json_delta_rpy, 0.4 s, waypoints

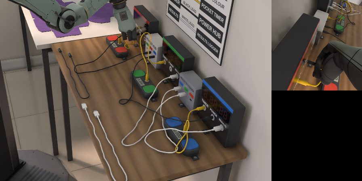R 280 641 838, -4 46 -88, 63 -68 -38, 0, tips 21 49 129, 25 68 131, 8 53 89, -13 48 80. Base. Camera 1004 -902 1702, -34 75 -57, 90 43 4

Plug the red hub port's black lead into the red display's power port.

{"arm": {"position": {"x": 10.6, "y": 14.1, "z": 6.8}, "rotation": {"roll": -0.4, "pitch": 0.8, "yaw": -3.1}, "grip": 0.01, "thumb": {"thumb_x": 1.5, "thumb_y": 8.0, "thumb_z": -4.8}, "index": {"index_x": 1.7, "index_y": -11.4, "index_z": -4.7}, "middle": {"middle_x": 0.0, "middle_y": 0.0, "middle_z": -4.0}, "ring": {"ring_x": 0.0, "ring_y": 0.0, "ring_z": -4.0}}}
